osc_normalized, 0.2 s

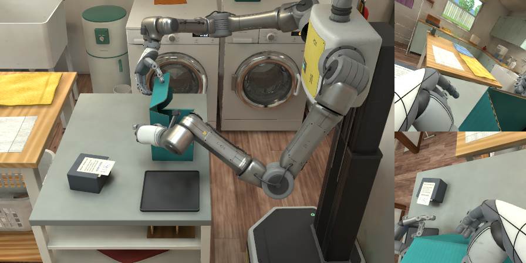R 694 -40 249, -44 75 -49, 74 -1 -67, 58, tips 12 13 134, 25 88 136, 6 88 135, -11 88 131. L 704 100 158, -1 -88 -47, -100 2 0, 60, tips 10 1 134, 16 -104 135, 7 -47 80, -11 -44 71. Base. Camera 565 1401 1084, -2 -81 -59, -100 2 0

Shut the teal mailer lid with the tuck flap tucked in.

[-0.137, 0.011, -0.031, -0.074, -0.165, 0.060, -0.17, 0.000, 0.000, 0.000, 0.000, 0.000, 0.000, 0.000, 0.000, 0.000, 0.000, 0.000, 0.000, -0.045, -0.003, -0.038, 0.000, 0.000, 0.000, -0.16, 0.000, 0.000, 0.000, 0.000, 0.000, 0.000, 0.000, 0.000, 0.000, 0.000, 0.000, 0.000, 0.000, 0.000, 0.000]
